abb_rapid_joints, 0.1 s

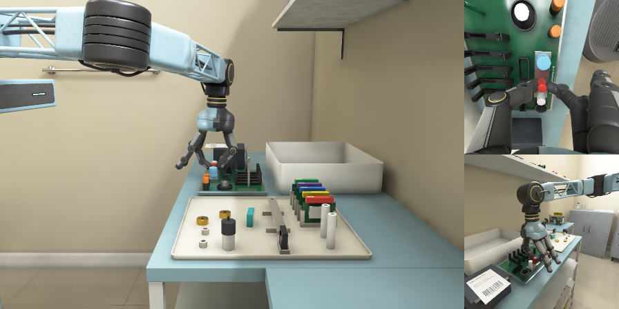R joints 23 92 82 103 89 -84 74, 639 290 56, -5 -1 -100, -99 -12 5, 10, tips 0 -17 174, 30 104 173, 0 16 176, -30 96 176. Torso joints 598. Camera 830 -856 321, -12 97 -20, 99 12 0
MoveAbsJ [22.6,92.4,82.2,102.9,88.6,-83.9,73.6], vmax, fine, tool0;
g_MoveTo 10.1;
Set_thumb [0.0,-17.2,173.7];
Set_index [30.3,104.2,172.7];
Set_middle [0.0,16.2,176.0];
Set_ring [-30.3,95.7,176.1];
Set_torso [598.0];

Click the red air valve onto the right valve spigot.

MoveAbsJ [22.6,92.2,82.6,103.2,88.8,-84.4,73.8], vmax, fine, tool0;
g_MoveTo 0.0;
Set_thumb [0.0,9.1,160.6];
Set_index [30.3,107.7,170.4];
Set_middle [0.0,-25.2,151.8];
Set_ring [-30.3,94.5,176.6];
Set_torso [593.0];
